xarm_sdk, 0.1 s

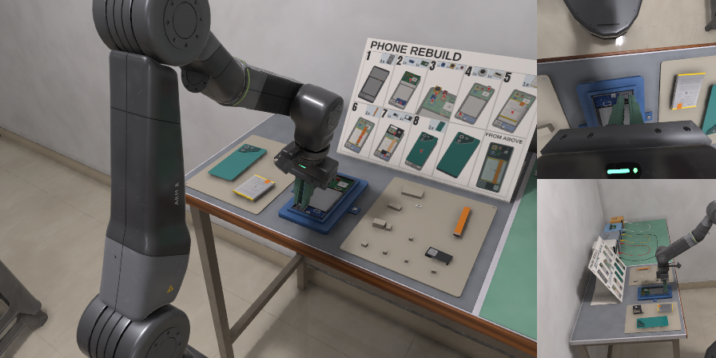R 501 -10 35, 0 17 -98, 0 98 17, 8. Base. Camera -126 -405 602, 65 50 -57, 58 -82 -6
arm.set_servo_cartesian([501.3, -10.4, 35.2, 170.0, -0.1, 179.9])
arm.set_gripper_position(65)
base.move(0.0, 0.0, 0.0)

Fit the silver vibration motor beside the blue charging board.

arm.set_servo_cartesian([500.7, -10.1, 32.7, 170.1, 0.0, 180.0])
arm.set_gripper_position(45)
base.move(0.0, -0.1, 0.0)
